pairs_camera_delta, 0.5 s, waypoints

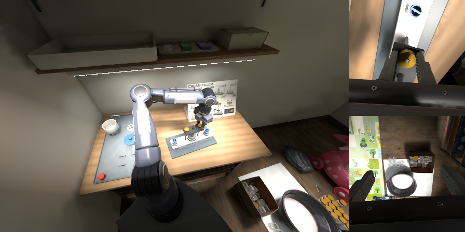R 494 316 261, 0 68 73, -32 -69 64, 110. L 163 57 730, 0 68 74, 52 63 -58, 29. Base. Head 43 47. Camera 748, 0 -68 -73

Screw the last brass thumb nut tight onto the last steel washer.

R: position x=+0 y=+0 z=+0 rotation rx=+0.4 ry=+0.0 rz=-0.1 | L: position x=-1 y=+1 z=+0 rotation rx=-0.1 ry=+8.4 rz=+9.2 grip=+15 | base forward=+0 left=+0 turn_left=+0.0
